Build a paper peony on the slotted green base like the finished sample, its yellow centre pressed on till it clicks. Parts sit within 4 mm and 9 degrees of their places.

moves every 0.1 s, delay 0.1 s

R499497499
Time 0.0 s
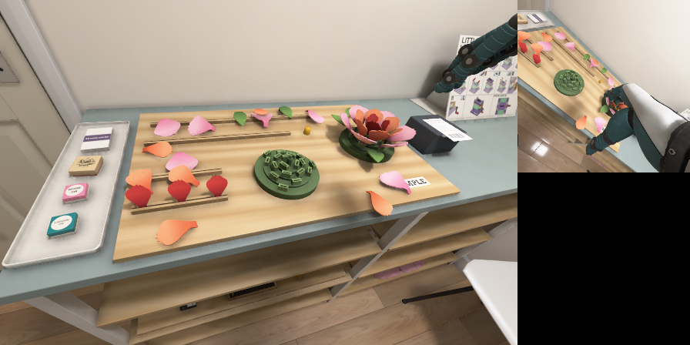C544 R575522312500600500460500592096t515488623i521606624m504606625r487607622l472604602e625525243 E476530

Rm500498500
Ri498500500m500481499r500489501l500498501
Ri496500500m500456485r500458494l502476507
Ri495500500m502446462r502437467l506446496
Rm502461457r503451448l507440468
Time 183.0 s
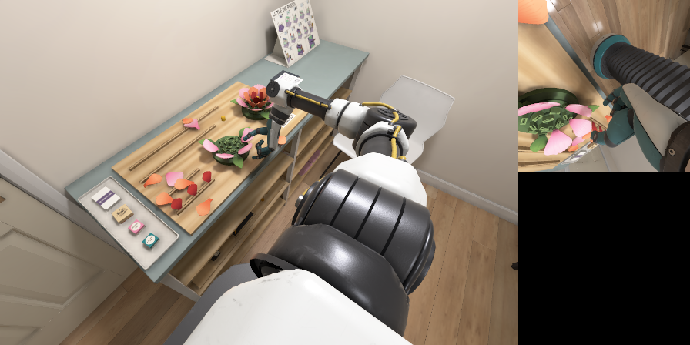C553 R494643386412547495541571444040t515509624i515584625m506544574r490540566l479539560e567579335 E447553

hold
R500498499
hold
B498502503
B492509515
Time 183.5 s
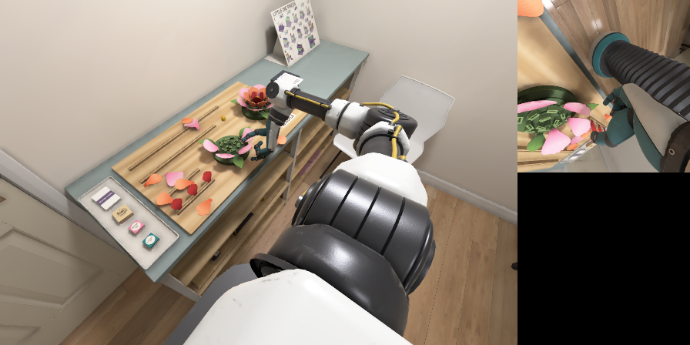C553 R494643385412547494541571443040t515509624i515584625m506544574r490540566l479539560e567579335 E447553

R499498497500500500500 B483519533
B475526546
B472528549
B476525543
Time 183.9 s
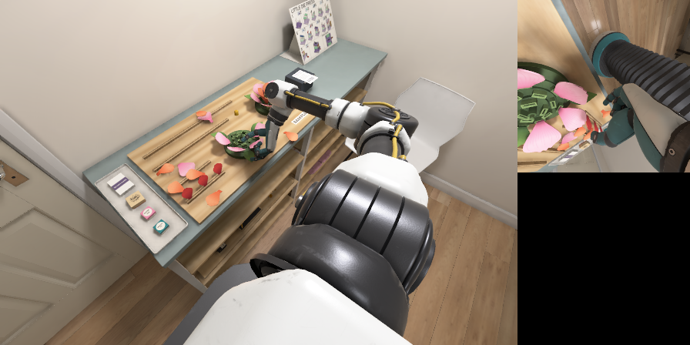C553 R493643384412547494541571443040t515509624i515584625m506544574r490540566l479539560e566578333 E447553

B485517528
hold
hold
hold
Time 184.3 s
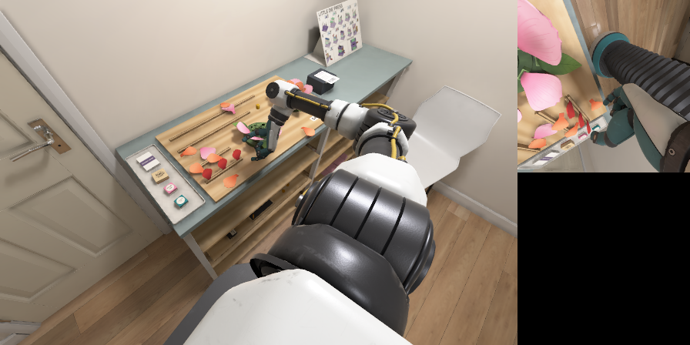C552 R494642387412547495541572444040t515509624i515584625m506544574r490540566l479539560e566581338 E447553

hold
hold
hold
hold
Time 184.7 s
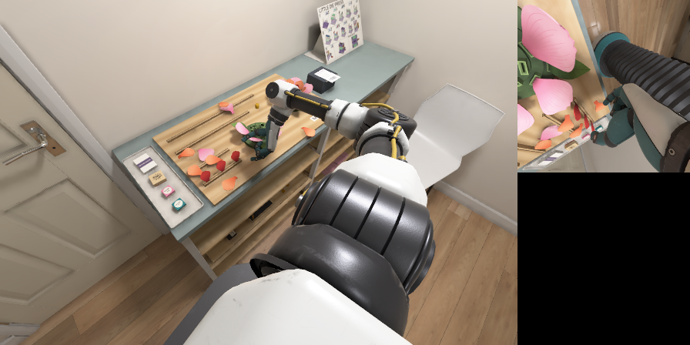C553 R494643385412547494541571443040t515509624i515584625m506544574r490540566l479539560e567579334 E447553

hold
hold
R500499501
hold
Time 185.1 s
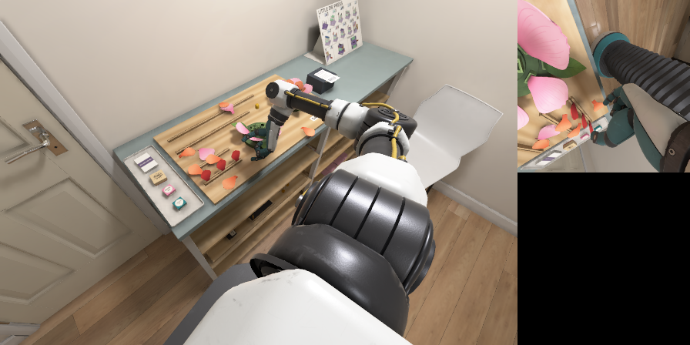C553 R494643386412546494541571443040t515509624i515584625m506544574r490540566l479539560e567579335 E447553

R498498499502497499500
R495499501507489498500
R492500504513481498500
R489500508516476496500
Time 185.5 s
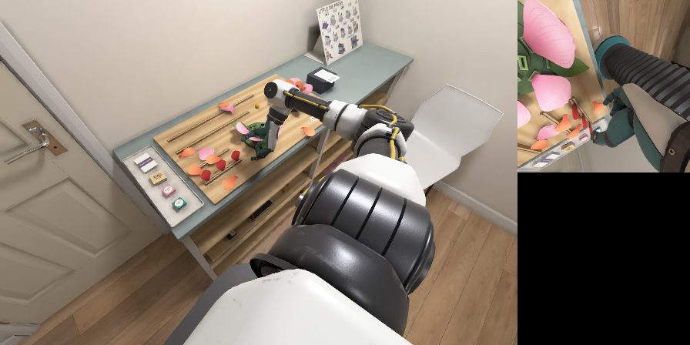C553 R493643386413548488548574452040t515509624i515584625m506544574r490540566l479539560e563584335 E447553

R487500509517474495500
R485500509518472494500
R485499508518472493500
R483498508518471492500
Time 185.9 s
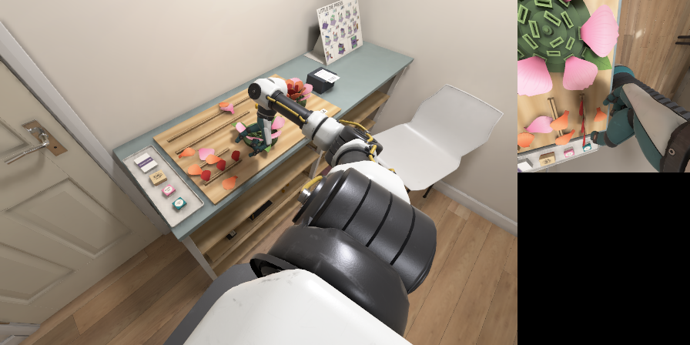C553 R489644389425559470563577492040t515509624i515584625m506544574r490540566l479539560e549596334 E447553

R482497508517472491500
R481497507516472490500
R480497506516472489500
R479498504516471489500
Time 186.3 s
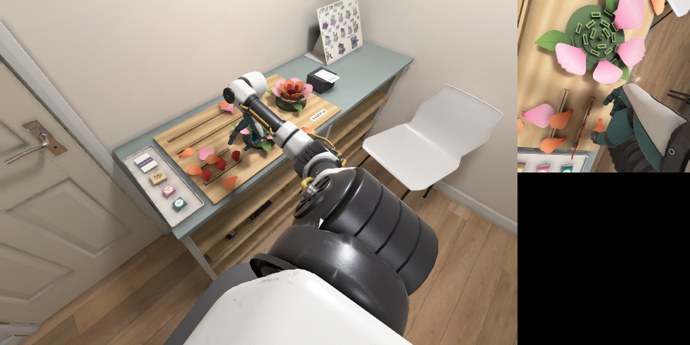C553 R483644393447575460567566535040t515509624i515584625m506544574r490540566l479539560e530605332 E447553

R478499502515471488500
R478500500514472487500
R476501499514472486500
R475502498513472485500
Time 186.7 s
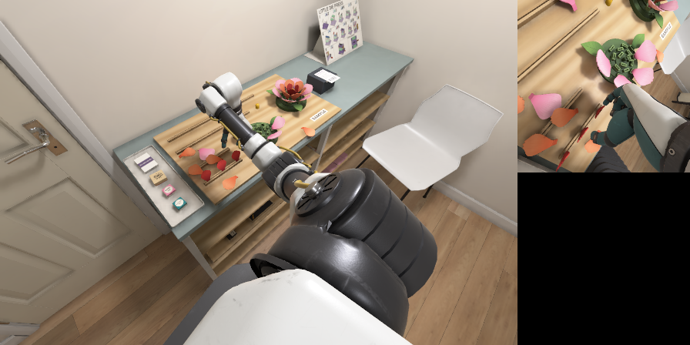C553 R475645394478590461554544571040t515509624i515584625m506544574r490540566l479539560e513610326 E447553

R474503496512472484500
R473504495512472484500
R473504494512472483500
R474505494512472483500
